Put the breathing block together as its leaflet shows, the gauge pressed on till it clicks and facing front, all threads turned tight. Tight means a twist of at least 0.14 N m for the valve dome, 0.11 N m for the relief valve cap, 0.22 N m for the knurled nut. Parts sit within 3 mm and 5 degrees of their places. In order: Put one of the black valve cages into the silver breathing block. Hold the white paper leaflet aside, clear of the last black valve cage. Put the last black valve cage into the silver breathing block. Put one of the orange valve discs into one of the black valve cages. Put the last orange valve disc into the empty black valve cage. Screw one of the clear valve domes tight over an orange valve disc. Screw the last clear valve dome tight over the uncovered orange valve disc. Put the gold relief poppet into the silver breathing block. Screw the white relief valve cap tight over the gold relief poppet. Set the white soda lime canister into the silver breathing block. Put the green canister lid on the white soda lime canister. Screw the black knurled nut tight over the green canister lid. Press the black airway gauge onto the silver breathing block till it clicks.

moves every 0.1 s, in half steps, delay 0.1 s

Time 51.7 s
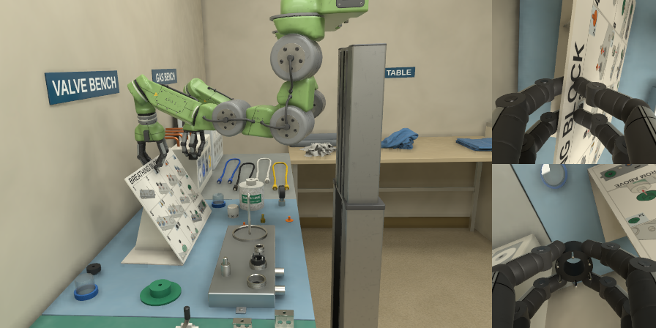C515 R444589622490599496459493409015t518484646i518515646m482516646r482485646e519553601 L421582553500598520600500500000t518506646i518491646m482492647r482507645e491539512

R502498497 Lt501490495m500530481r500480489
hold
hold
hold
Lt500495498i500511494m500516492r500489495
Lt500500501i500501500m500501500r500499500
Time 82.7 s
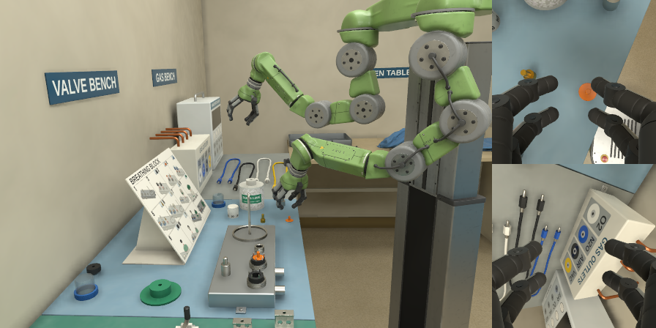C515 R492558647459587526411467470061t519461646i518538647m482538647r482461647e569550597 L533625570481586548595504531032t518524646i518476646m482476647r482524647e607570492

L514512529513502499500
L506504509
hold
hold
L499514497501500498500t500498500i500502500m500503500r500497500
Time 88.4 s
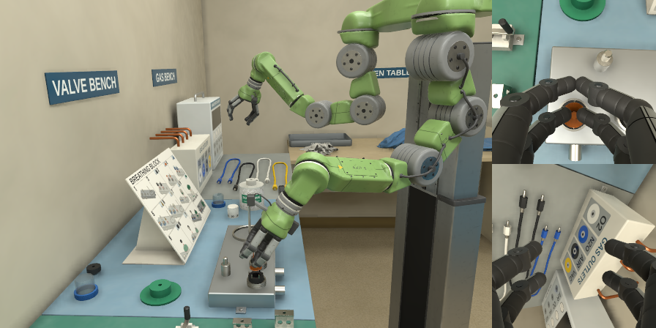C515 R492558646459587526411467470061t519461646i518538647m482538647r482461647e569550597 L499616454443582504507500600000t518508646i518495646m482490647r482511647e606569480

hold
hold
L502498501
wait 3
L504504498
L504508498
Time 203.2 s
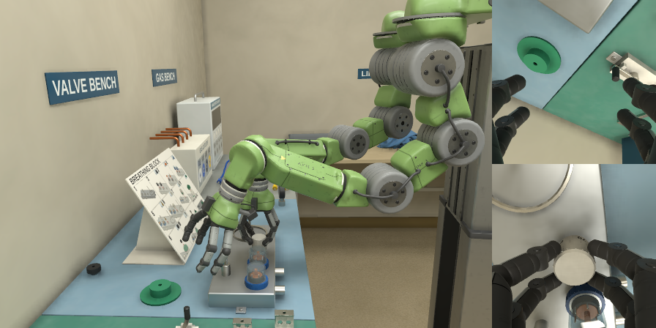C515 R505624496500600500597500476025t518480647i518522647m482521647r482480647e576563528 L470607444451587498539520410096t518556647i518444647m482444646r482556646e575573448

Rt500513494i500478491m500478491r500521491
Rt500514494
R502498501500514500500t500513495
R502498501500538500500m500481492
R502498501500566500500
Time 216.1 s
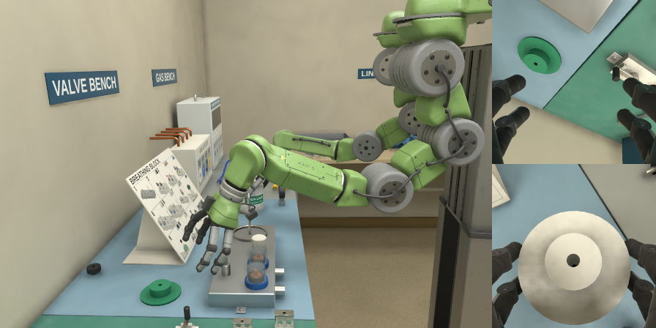C515 R502625610451582529552500586097t518442646i518555647m482558647r482445646e600572553 L470607444451587498539520410096t518556647i518444647m482444646r482556646e575573448

Rt500503500i500495500m500496500r500501500
Rt500503500i500499500m500496499
Rt500504500m500500499
Rt500509501i500485501m500486501r500516501
Rt500531498i500453492m500455494r500547492
Rt500550488i500430474m500431476r500569474
Rt500555483i500425465m500425467r500574465
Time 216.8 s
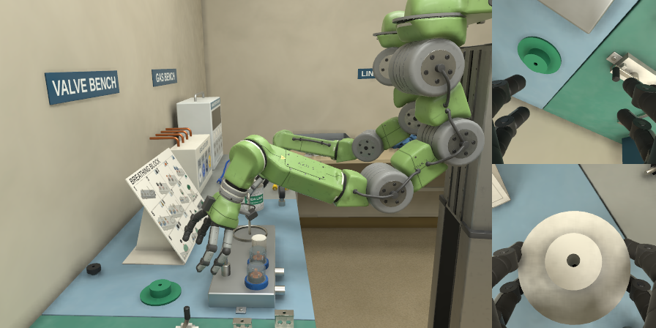C515 R502625610451582529552500586088t518448647i518552647m482553647r482449647e600572553 L470607444451587498539520410096t518556647i518444647m482444646r482556646e575573448

Rm500426468
Rt500554484r500573466
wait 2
R503494499
R503488499
R502476501
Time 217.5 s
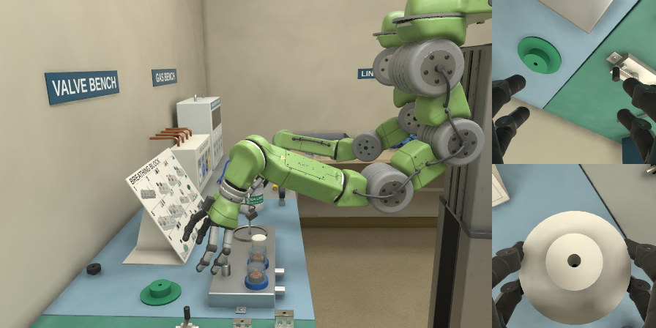C515 R502625610451582529552500586087t518449646i518552647m482552646r482450646e600572553 L470607444451587498539520410096t518556647i518444647m482444646r482556646e575573448

R500466500
R501466498
R504468498
R504476498
R501488498
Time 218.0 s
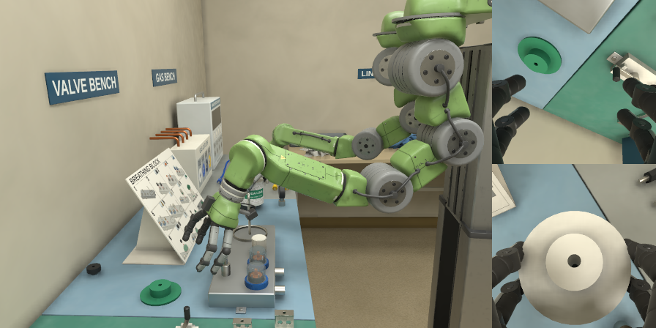C515 R502618610451582529552500586087t518449646i518552647m482552647r482450646e601570553 L470607444451587498539520410096t518556647i518444647m482444646r482556646e575573448

R501494498
hold
R503490495
R503470478500496500500
R502448458500490500500
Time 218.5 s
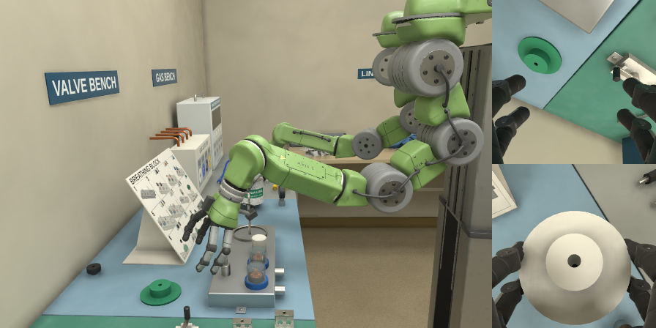C515 R502617609451582529551500586087t518449646i518552647m482552647r482450646e601570553 L470607444451587498539520410096t518556647i518444647m482444646r482556646e575573448

R501426433499484497500
R500408416499480497500
R499398411499478497500e504478491
R499398411499478497500
R499404408498476499500
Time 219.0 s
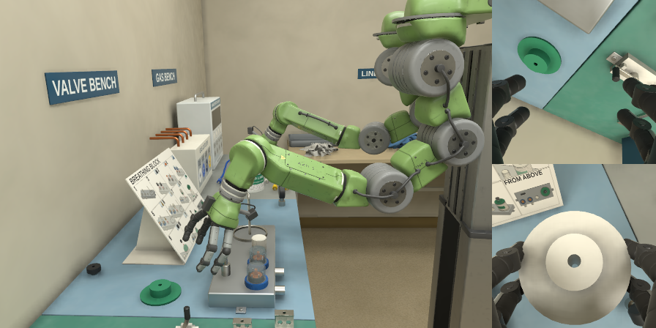C515 R502596589449583521537499593087t518449646i518552647m482552646r482450646e604565550 L470607444451587498539520410096t518556647i518444647m482444646r482556646e575573448

R499414401497474498500
R498428391498472499500
R498440384498470499500
R500458377499470502500
R499474372498468503500
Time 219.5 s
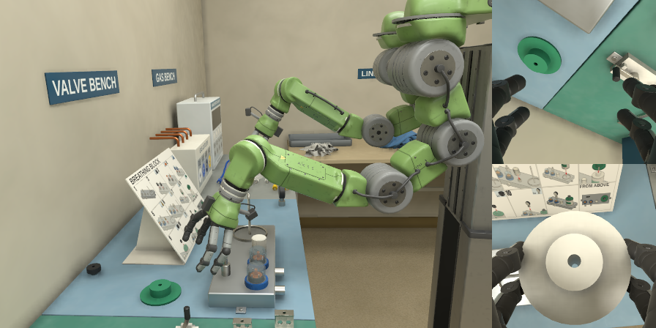C515 R501577560446584507512500599087t518449646i518552647m482552646r482450646e604558547 L470607444451587498539520410096t518556647i518444647m482444646r482556646e575573448

R500492370499466502500
R498502376499468504500
R499506396499474504500
R502504422498480503500
R504502457499488502500
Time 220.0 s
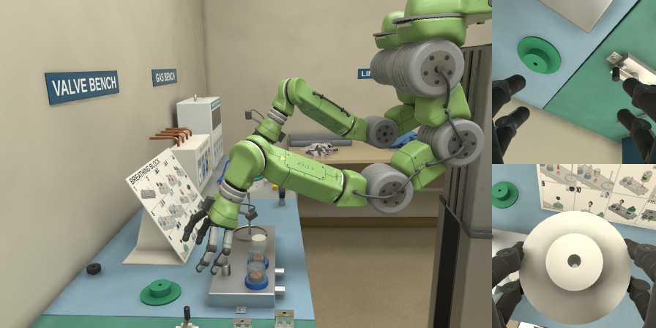C515 R499577528444582493486499599087t518449646i518552647m482552647r482450646e604559544 L470607444451587498539520410096t518556647i518444647m482444646r482556646e575573448

R504498486
hold
Re476548496
hold
R504496501499500502500
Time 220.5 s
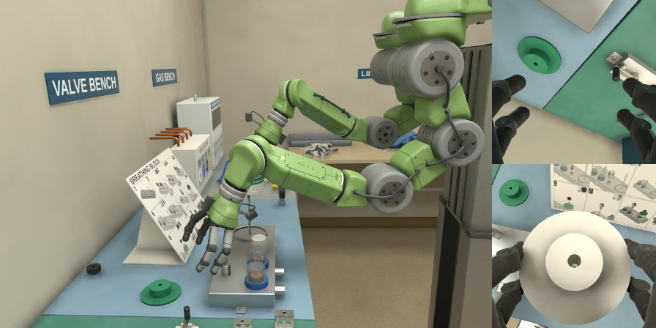C515 R500577525444582490482499598087t518449646i518552647m482552647r482450646e604559543 L470607444451587498539520410096t518556647i518444647m482444646r482556646e575573448

R504498501
R506502499499500497500
R504508498
R503512499
R504520501
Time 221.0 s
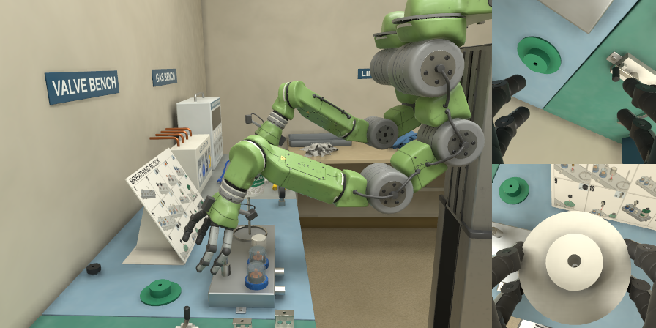C515 R500579525444583490482500598087t518449646i518552647m482552647r482450646e604559543 L470607444451587498539520410096t518556647i518444647m482444646r482556646e575573448

R504530501
R504544501
R504562501
R503572499
R503574499
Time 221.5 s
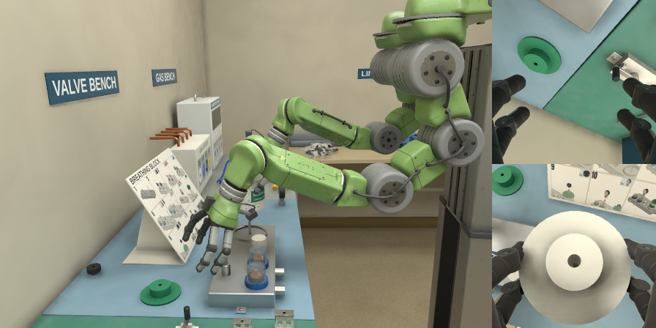C515 R500593525445583490482500598087t518449646i518552647m482552647r482450646e607564544 L470607444451587498539520410096t518556647i518444647m482444646r482556646e575573448

R503574499t500553484i501426465m501425467r501573466
R503578499
R503562499
R503536499
R503514499
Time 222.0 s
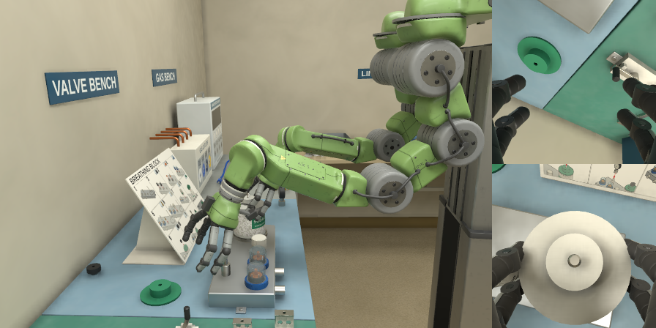C515 R499613525445583490482500598087t519449646i518552647m482552646r482450646e610570545 L470607444451587498539520410096t518556647i518444647m482444646r482556646e575573448

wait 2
R503498499t500542492i501439480m501438482r501560481
R503500499t500515500i500477499m500477500r500522499
Rt500499500i500501500m500501500r500499500
Rt500499500i500501500m500501500r500499500
Rt500499500i500501500m500501500r500498500
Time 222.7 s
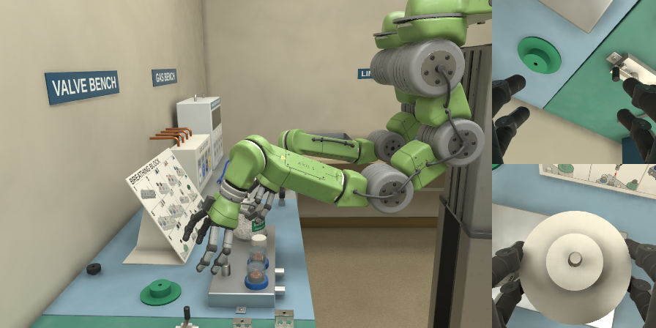C515 R500614525444582490482500598090t519448647i518553647m482554647r482449646e610571545 L470607444451587498539520410096t518556647i518444647m482444646r482556646e575573448

Rt500498500i500501500m500501500r500498500
R503500499t500494499i500504500m500504500r500495500
Rt500489500i500511500m500511500r500490500
Rt500488500i500513500m500513500r500487500
R504500501i500508500m500508500r500491500
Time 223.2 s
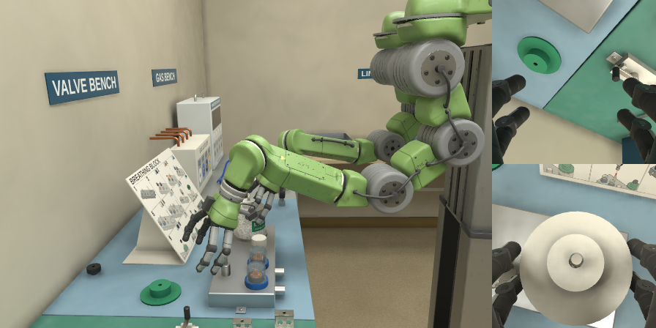C515 R499615524444582490482500598109t519438646i518562647m482563647r482440647e610571545 L470607444451587498539520410096t518556647i518444647m482444646r482556646e575573448

Rt500497500i500502500m500501500
hold
hold
hold
R502488501 L491504506512482501500
R503474502 L482510512525462502500
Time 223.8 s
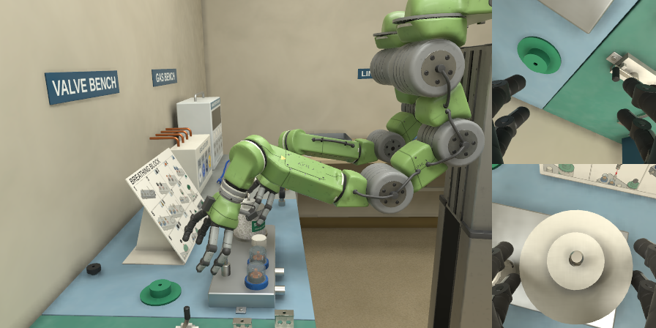C515 R500615524444582490482500598119t519432646i518567647m482567647r482433646e610571545 L470607444451587498539520410096t518556647i518444647m482444646r482556646e575573448

R503458502 L472518517537444503500
R501446506 L464522522547430502500
R501434527499506497500 L461524522551426503500
R501426556499512494500 L461522522552424501500
R502422580497518493500 L463522523552424501500
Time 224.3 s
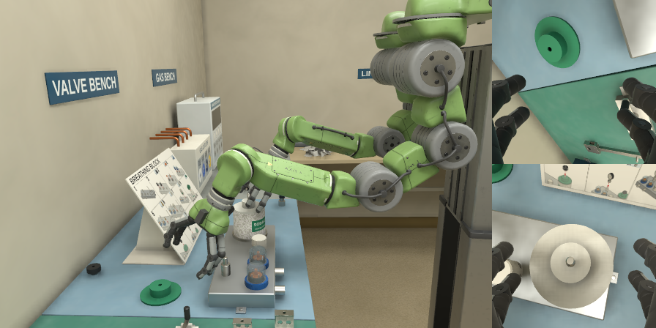C515 R500601529445583491485501599119t519432646i518567647m482567647r482433646e608566545 L460613449449586503579548463096t518556647i518444647m482444646r482556646e567572449

R505422594496520492500 L462522525553426499500
R504424599497522491500 L463522523553426499500
R505424602498524492500 L461524522554426498500
R510428605498526492500 L461524522553426497500
R517436608498526492500 L461522522554426495500
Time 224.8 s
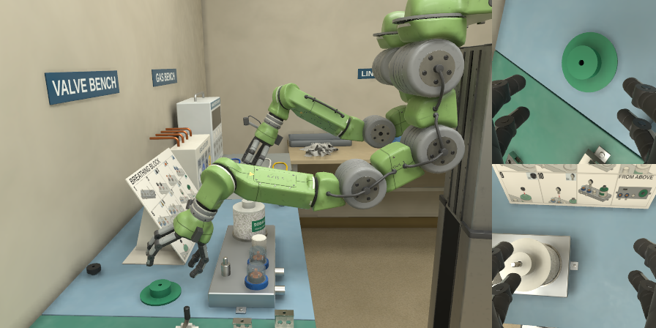C515 R500582552449586498503504600119t519432646i518567647m482567647r482433646e603558547 L450619455447584509579546540096t518556647i518444647m482444646r482556646e560570449

R527446611498528492500 L461524522554428495500
R537458614498530492500 L464524522554430495500
R546470615498532492500 L471518519547442495500
R553480612500534493500 L480512516534456496500
R560492609502534494500 L490504508518476498500
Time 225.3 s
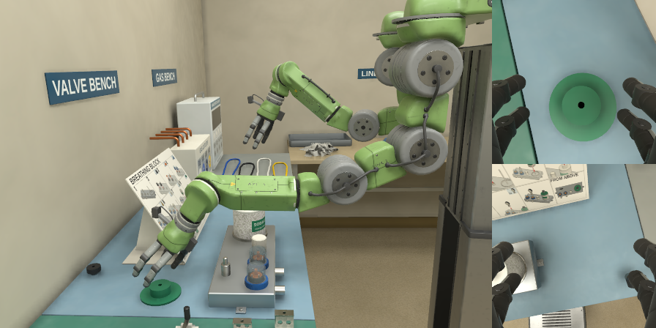C515 R508569583457590508530506595119t519432646i518567647m482567647r482433646e595554553 L439626461445582514535508593096t518556647i518444647m482444646r482556646e551568450

R562498609502534494500
R563500607502534494500
R565502608503536495500 L503498499
R566506606504536498500
R568510603504534498500
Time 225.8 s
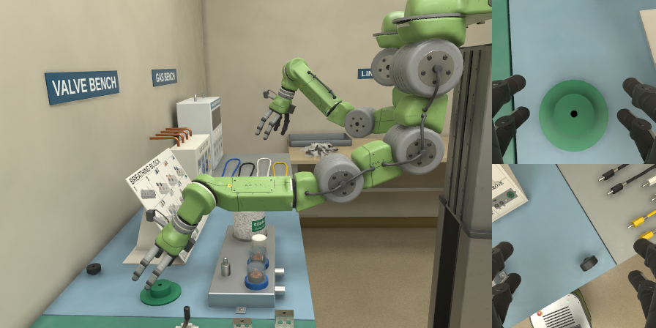C515 R525568613466592521559503581119t519432646i518567647m482567647r482433646e596553560 L438627462444582515525500597096t518556647i518444647m482444646r482556646e550567451

R574516597504534498500
R579524594506534499500
R585534585507532500500
R588542578506530502500
R592550568506528502500
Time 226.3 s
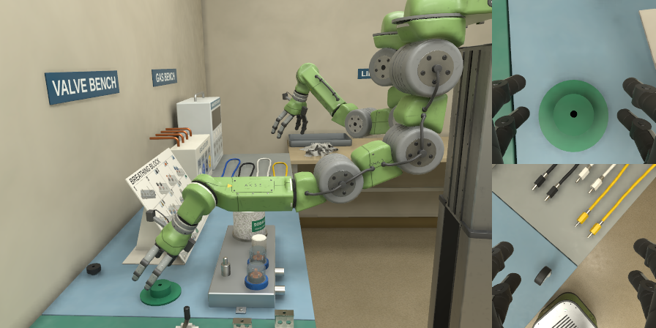C515 R545573640475591533581501559119t519432646i518567647m482567647r482433646e600555566 L438627462444582515525500597096t518556647i518444647m482444646r482556646e550567451

R595556563506528502500
R596560559508528503500
R593562552508526503500
R578552542507520500500
R558538532507514500500
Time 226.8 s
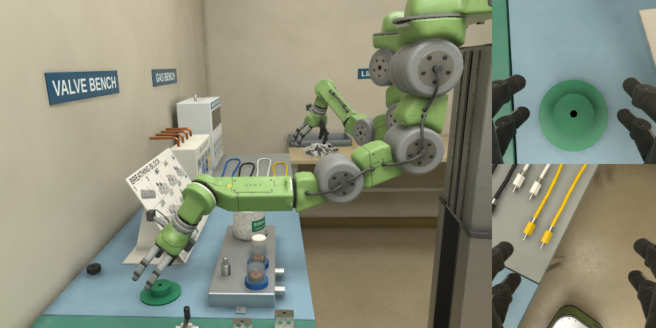C515 R570588658482589542593501536119t519432646i518567647m482567647r482433646e607563566 L438627462444582515525500597096t518556647i518444647m482444646r482556646e550567451

R531520515504508501500
R511508502
hold
hold
hold
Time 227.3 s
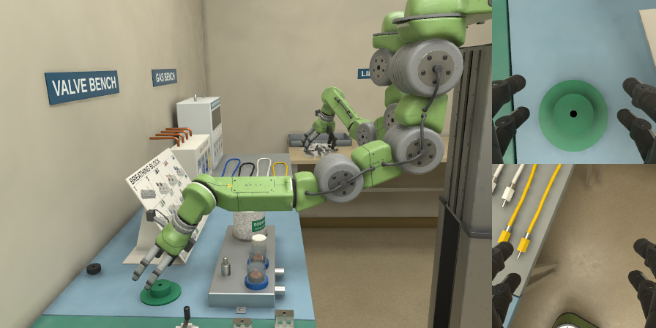C515 R578594663485588546595501530119t519432646i518567647m482567647r482433646e609566565 L438627462444582514525500597096t518556647i518444647m482444646r482556646e550567451

hold
R501498498
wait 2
R501498498 L501514498t500494500i500502500m500504500r500497500
L501528498t500492500i500508500m500509500r500491500
L501536498t500494500i500511500m500511500r500489500
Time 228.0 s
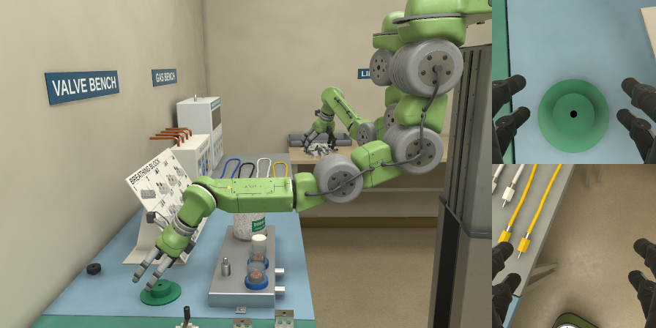C515 R578593663485588546595501530119t519432646i518567647m482567647r482433646e609566565 L438629462444582514526500597091t518553647i518445647m482446646r482554646e550568451

L503536499t500495500i500505500m500506500r500494500
L503530499t500495500i500505500m500504500r500495500
L501516498t500502500i500504500m500505500r500496500
L503508499t500497500i500513499m500514499r500487499
Lt500499500i500501500m500501500r500499500
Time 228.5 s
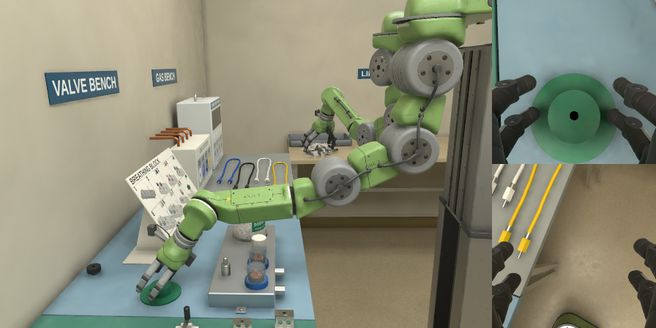C515 R578593663485588546595500530119t519432646i518567647m482567647r482433646e609566565 L438637462444582514525500597076t518547647i518456647m482457646r482543646e548569451

L503500499501500498500t500496500i500504500m500502500r500497500
Lt500499500i500495500m500494501r500506501
L501498498i500497500
hold
Lr500501500
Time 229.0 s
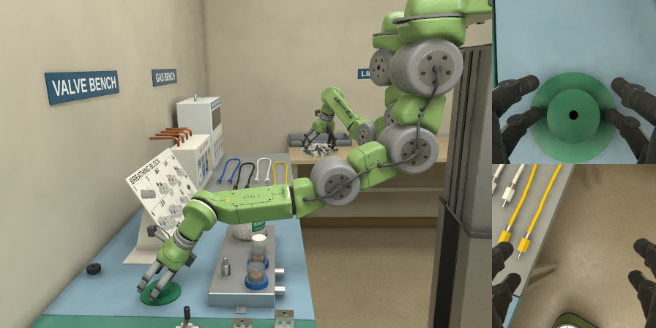C515 R578593663485588546595500530119t519432646i518567647m482567647r482433646e609566565 L438637463445582515525500597071t518544647i518457647m482457647r482544647e548569451

hold
L501498498
hold
L501498498
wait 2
Lt500494500i500506500m500505500r500495500
Lt500489500i500511500m500511500r500489500
Lt500492500i500507500m500507500r500493500
Lt500492499i500512498m500512498r500488498
Lt500498500i500502500m500502500r500498500
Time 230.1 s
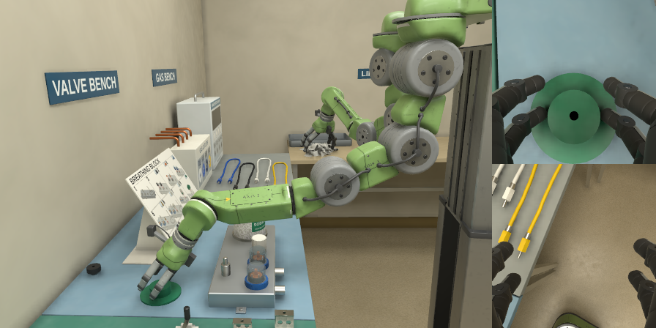C515 R578593663485588546595501530119t519432646i518567647m482567647r482433646e609566565 L438637462445582515525500597055t518535647i518464647m482464647r482536647e548569451

Lt500496499i500506499m500506499r500494499
Lt500486497i500518496m500521495r500479495
Lt500476493i500532489m500535488r500465488
Lt500503501i500495501m500501500r500499500
hold
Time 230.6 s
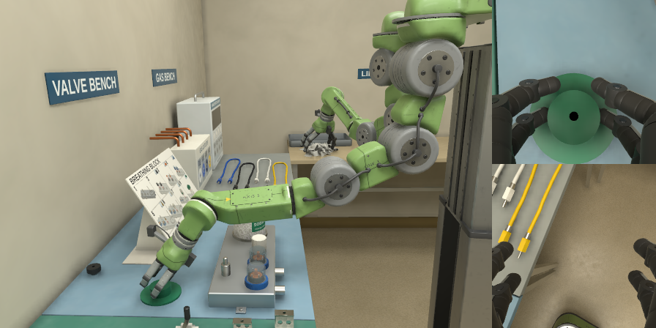C515 R578593663485588546595500530119t519432646i518567647m482567647r482433646e609566565 L438637462445582515525500597018t518519643i518485642m482469646r482532646e548569451

Lt500515504
Li500491502r500497500
L503496499m500502500
L503492499r500496500
L501484498m500503500
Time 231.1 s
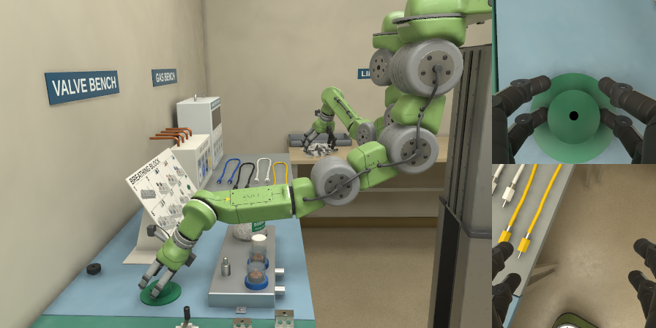C515 R578593663485588546595500530119t519432646i518567647m482567647r482433646e609566565 L438637462445582515525500597046t518531647i518469646m482467647r482534647e548569451

L501474498r500496500
L503472499m500504500r500496500
L503474499m500505500
L501480498r500495499
Lm500505499
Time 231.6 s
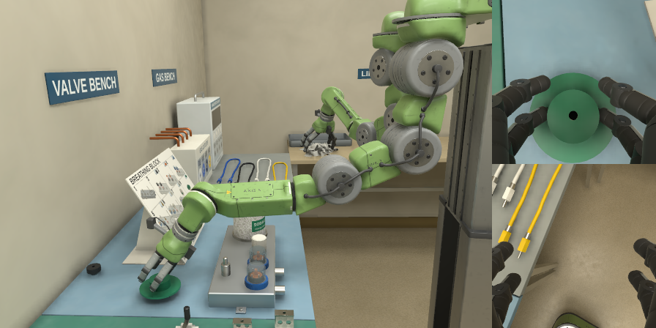C515 R578593663485588546595500530119t519432646i518567647m482567647r482433646e609566565 L438631463445582515525500597046t518531647i518469647m482467647r482533647e549568451

Lm500505499
Lm500506499r500495499
Lr500494499
L504496501m500506499
L516478513500502500500
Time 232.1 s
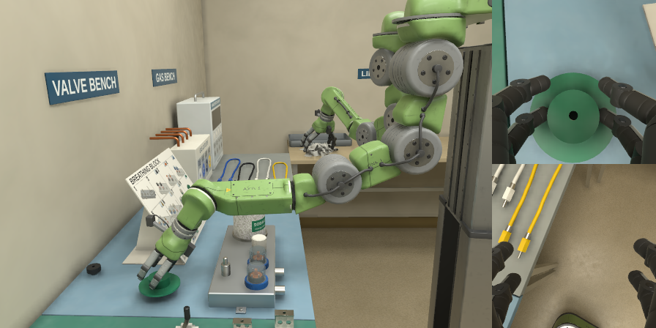C515 R578593663485588546595500530119t519432646i518567647m482567647r482433646e609566565 L438630462445582515525500597046t518531647i518469647m482467647r482533647e549568451

L531456530500506500500m500507498r500494498
R503498499 L547430545500510500500r500493498
L559412559498512499500m500507498
L564404566498512499500
L563406568501512498500m500508499
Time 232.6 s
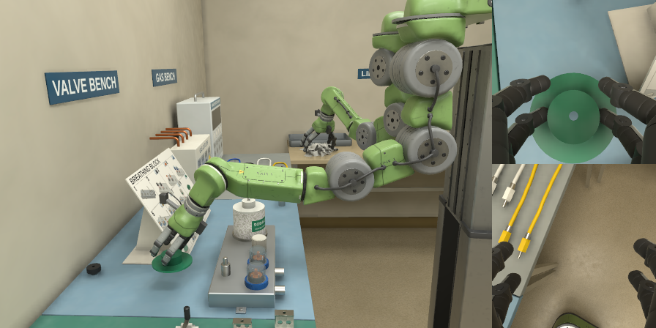C515 R578593663485588546595500530119t519432646i518567647m482567647r482433646e609566565 L447616472446582518531501595046t518531647i518469647m482467646r482533646e558567453

L566408570501514498500r500492499
L569416573499516497500
L575430579501516498500
L581444585501518498500
L587462589501518498500m500509499
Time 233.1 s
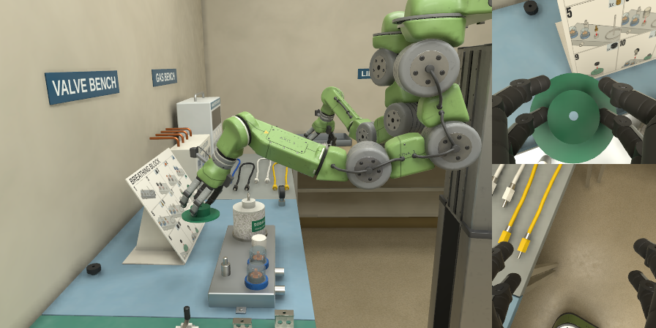C515 R578593663485588546595500530119t519432646i518567647m482567647r482433646e609566565 L465593492448582524543501590046t518531647i518469647m482467647r482533647e569562456

L589478593501518498500r500491499
L593496595501520498500
L589508593502520501500m500509498
L575510579502516501500r500490498
L558508558503512499500
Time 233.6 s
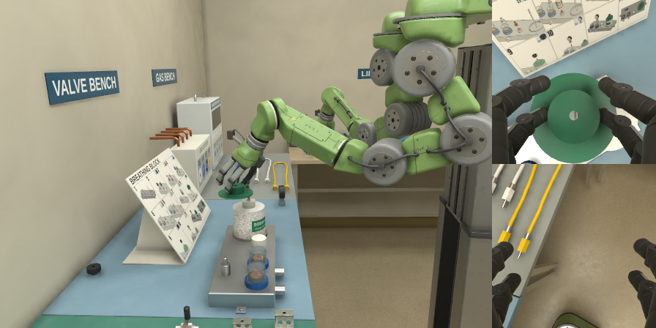C515 R578593663485588546595500530119t519432646i518567647m482567647r482433646e609566565 L489589518453582532558501582046t518531647i518469647m482468647r482533647e580561457

L534504532501508498500
Le497524505
Le495524504
Lm500510498r500489498
L502500497
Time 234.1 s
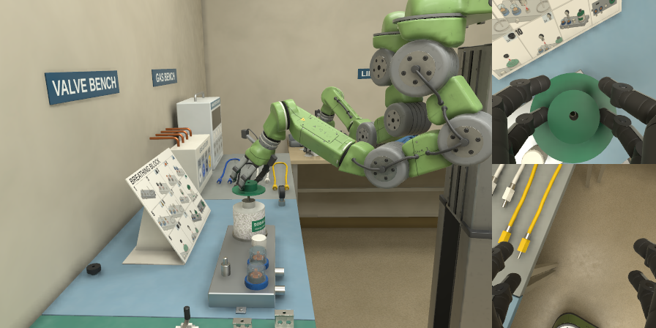C515 R578593663485588546595501530119t519432646i518567647m482567647r482433646e608566565 L497590527455582535562501578047t518531647i518469647m482468647r482533647e582563458

Lr500489497
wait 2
L502498497r500489498
Lm500511498
hold
Lr500488498
hold
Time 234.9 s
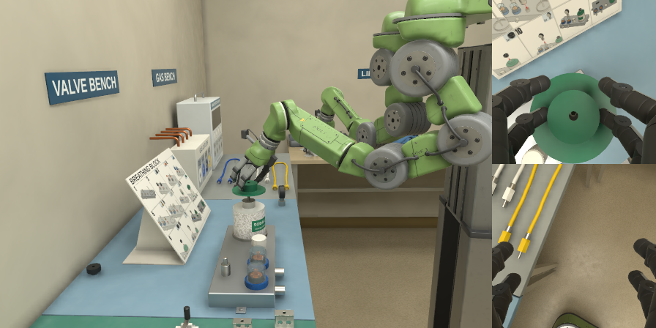C515 R578593663485588546595501530119t519432646i518567647m482567647r482433646e608566565 L497590527455582535562500578047t518531647i518469647m482468647r482532646e582564458

L501500498
L500506500
L500512500498500499500m500512498
L501516498
L501520498r500487498
L502524497
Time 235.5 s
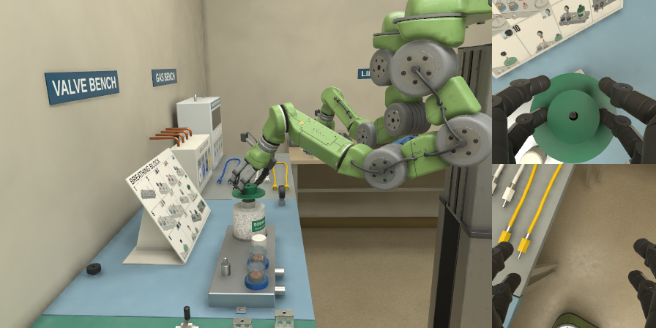C515 R578593663485588546595501530119t519432646i518567647m482567647r482433646e608566565 L497593527456583535562501578047t518531647i518469647m482468647r482532647e581564459

L502528497
L502532497m500513497
L501528498
L501520498r500487497
L501512498
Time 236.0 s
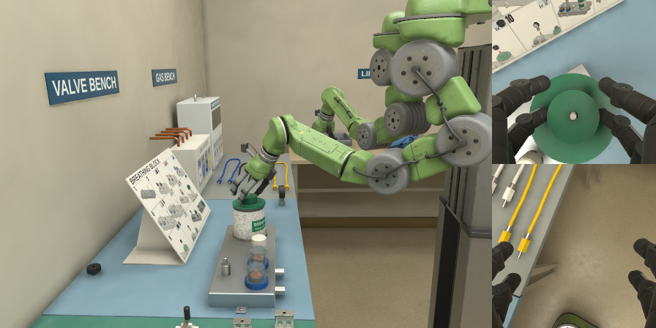C515 R578593663485588546595501530119t519432646i518567647m482567647r482433646e609566565 L496601527456583535562501578047t518531647i518469647m482468647r482532647e582567458

L501504498
hold
Lm500514497
hold
Lt500505500i500495500m500509498r500492498
L502500497t500511500i500489500m500502499r500499499
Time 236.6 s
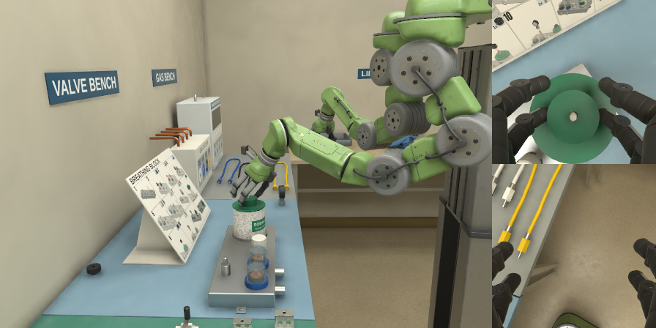C515 R578593663485588546595501530119t519432646i518567647m482567647r482433646e609566565 L496602527456583535562501578047t518532647i518469647m482467647r482532647e583567457

Lt500513500i500487500m500496499r500505499
L501500498m500494499r500507499
Lm500493500r500508500
Lm500492501r500508501
Lm500493501r500507501
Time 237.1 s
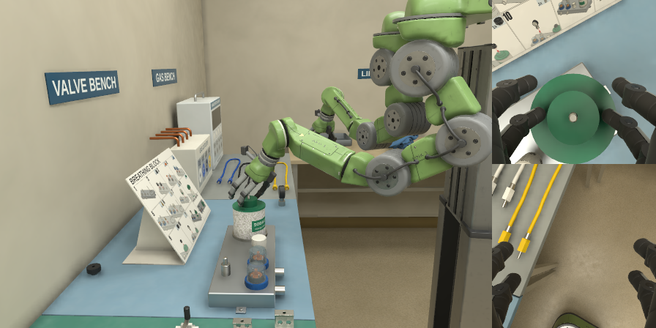C515 R578593663485588546595501530119t519432646i518567647m482567647r482433646e609566565 L496603527456583535562501578073t518545647i518455647m482461646r482540646e583567457

L502494497
L502482497m500497500
L498462489496508502500
L487436472485524504500e482484509
L477418456473540508500e467476514
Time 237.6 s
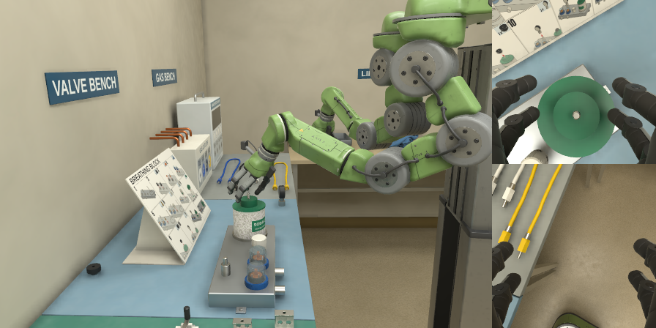C515 R578593663485588546595501530119t519432646i518567647m482567647r482433646e609566565 L496597526456583535566504575074t518545647i518455647m482455647r482545647e582566458

L467410442466554511500e452474518
L462408434461560512500e442470519
L462406431461564512500e432464520
L464412438466558508500e434460516
L472428448472548506500e442464512
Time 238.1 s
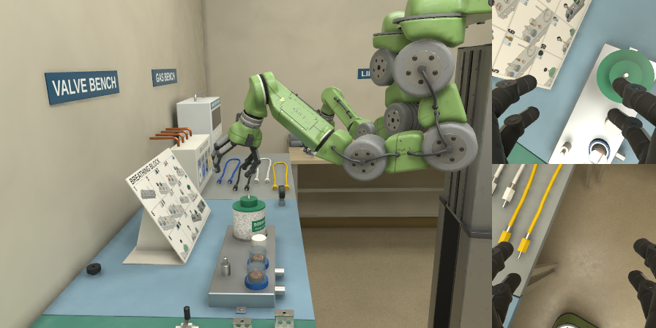C515 R578593663485588546595501530119t519432646i518567647m482567647r482433646e608566565 L487573510464589528592529526074t518545647i518455647m482455647r482545647e569559462

L483452465481532504500
L493478481491514503500
L500494493497504501500
hold
hold
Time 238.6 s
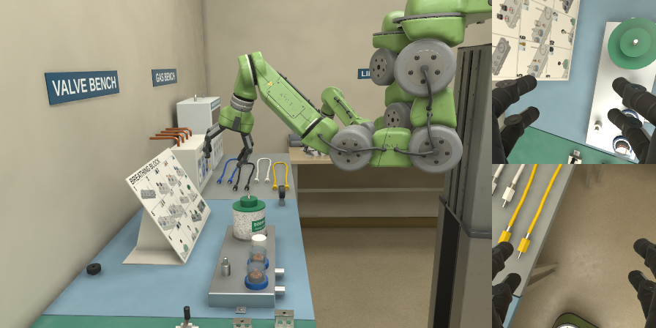C515 R578593663485588546595501530119t519432646i518567647m482567647r482433646e609566565 L483565504467591524594533504074t518545647i518455647m482455647r482545647e561553463

B501500500
B507499500
B516498500
B525496500
L492504502 B533495499
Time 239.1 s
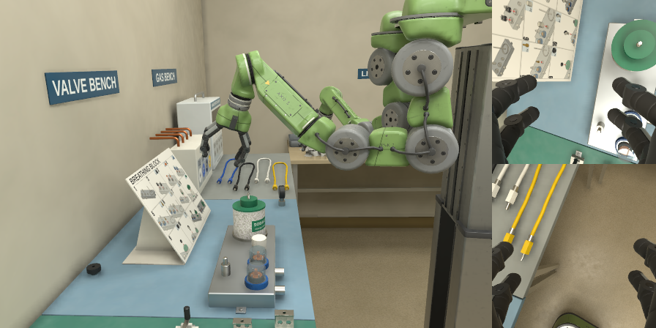C515 R575593664485588546595501530119t519432646i518567647m482567647r482433646e605566566 L480564505466591524594534504074t518545647i518455647m482455647r482545647e558553464

B540494499
B545494499
B550493500
B553493500
B554493499
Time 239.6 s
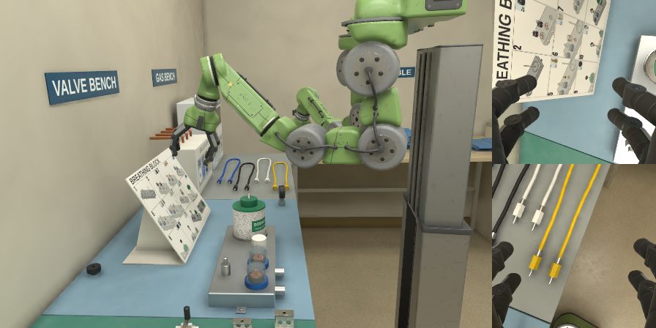C515 R551593673485588546595501530119t519432646i518567647m482567647r482433646e585566574 L456565514467591524594533504074t518545647i518455647m482455647r482545647e537553473

B554492499
B554492500
B551493500
B547494499
B542494499
